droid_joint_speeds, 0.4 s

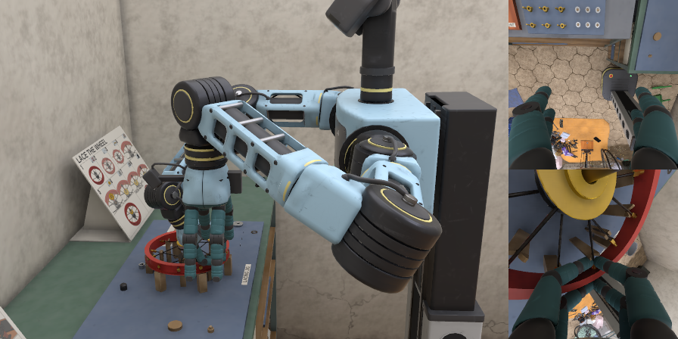R joints 95 12 -126 76 -60 87 9, 404 -122 86, -46 -28 -84, -58 -63 53, 0, tips 19 -7 129, 19 8 130, -19 6 129, -19 -5 129. L joints 98 88 -70 127 -72 111 -47, 331 342 333, 0 0 -100, 0 -100 0, 112, tips 19 66 131, 19 -66 131, -19 -66 131, -19 66 131. Torso joints 753. Base. Camera 202 1058 683, 8 -95 -30, -100 -8 -2

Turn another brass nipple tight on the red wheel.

[0.15, 0.94, 0.08, 0.98, -0.46, -0.91, -0.44, 1.00, 0.000, 0.004, -0.002, 0.000, -0.008, -0.005, 0.000, -0.008, -0.005, 0.000, 0.004, -0.004, 0.00, 0.00, 0.00, 0.00, 0.00, 0.00, -0.01, 0.00, 0.000, 0.000, 0.000, 0.000, 0.000, 0.000, 0.000, 0.000, 0.000, 0.000, 0.000, 0.000, 0.000, 0.000, 0.000, 0.000]
